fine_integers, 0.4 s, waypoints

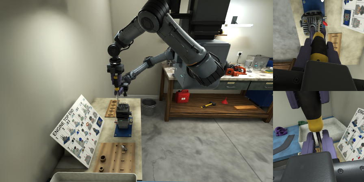R 490 23 334, 18 98 0, 98 -18 0, 17. L 491 24 411, 0 0 -100, 96 -26 0, 30. Base. Camera 354 832 772, 1 -89 -46, -100 -1 0
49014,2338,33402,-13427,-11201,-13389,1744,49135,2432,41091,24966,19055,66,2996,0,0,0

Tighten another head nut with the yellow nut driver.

48320,1489,33883,-13415,-11207,-13359,1744,48396,1591,41647,17306,26219,49,1979,19,-1,0
